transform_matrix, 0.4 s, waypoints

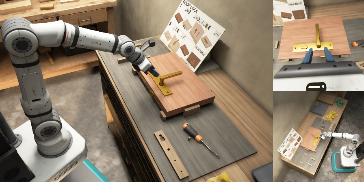R 540 -190 190, 57 -26 -78, -42 -91 -1, 38. Camera -129 -703 886, 52 49 -70, 68 -73 0
matrix: 0.706 -0.416 0.573 0.540 -0.327 -0.910 -0.256 -0.190 0.628 -0.007 -0.778 0.190; gripper: 0.038

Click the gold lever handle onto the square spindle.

matrix: 0.708 -0.415 0.571 0.499 -0.329 -0.910 -0.253 -0.173 0.624 -0.008 -0.781 0.226
